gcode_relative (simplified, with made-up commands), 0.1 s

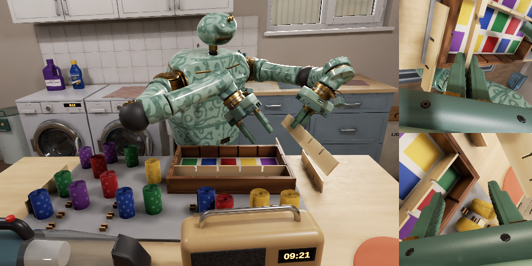R 503 -188 168, 62 22 -75, 70 27 66, 58. L 541 -53 171, -35 -44 -83, -51 -66 56, 4. Base. Camera 1014 -837 504, -73 58 -37, 63 77 -4

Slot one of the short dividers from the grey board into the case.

T1 G91 G1 X5.2 Y-17.4 Z-0.8 A-0.8 B2.0 C-3.4 S57.9
T2 G91 G1 X0.0 Y0.0 Z0.0 A0.0 B0.0 C0.0 S0.1
